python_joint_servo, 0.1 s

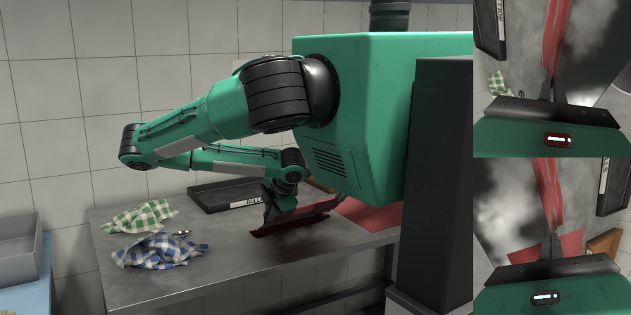R joints 67 54 -116 142 15 -81 13, 376 -211 96, 51 0 -86, 86 0 51, 2. L joints 69 24 -114 134 25 -96 28, 375 60 97, 52 -1 -85, -85 -1 -52, 7. Torso joints 781. Base. Camera -508 642 567, 85 -46 -27, -48 -87 -3
right.servo_j([1.175, 0.950, -2.021, 2.481, 0.256, -1.422, 0.226])
right.gripper.move(0.002)
left.servo_j([1.204, 0.415, -1.993, 2.334, 0.436, -1.673, 0.485])
left.gripper.move(0.007)
torso.move(0.781)
base.move(0.000, 0.000, 0.000)

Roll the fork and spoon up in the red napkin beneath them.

right.servo_j([1.103, 0.939, -2.061, 2.484, 0.105, -1.460, 0.272])
right.gripper.move(0.005)
left.servo_j([1.169, 0.382, -2.061, 2.336, 0.334, -1.722, 0.542])
